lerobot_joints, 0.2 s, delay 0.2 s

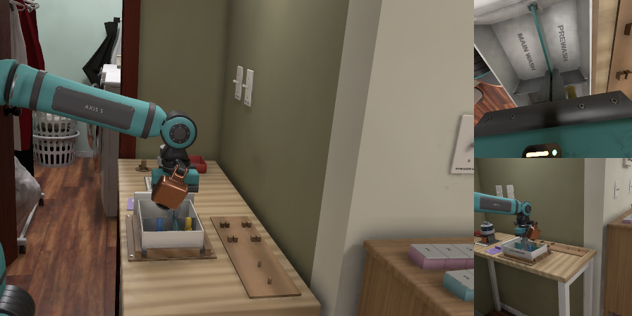R joints 24 -18 122 0 76 89, 429 -167 44, 0 -1 -100, 92 -39 0, 2. Camera -148 -1137 500, 60 76 -25, 80 -60 9
{"j1.pos": 24.2, "j2.pos": -18.0, "j3.pos": 121.6, "j4.pos": -0.5, "j5.pos": 76.3, "j6.pos": 89.0, "grip.pos": 2}

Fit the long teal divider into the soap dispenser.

{"j1.pos": 24.3, "j2.pos": -17.8, "j3.pos": 122.9, "j4.pos": -0.4, "j5.pos": 74.7, "j6.pos": 89.4, "grip.pos": 0}
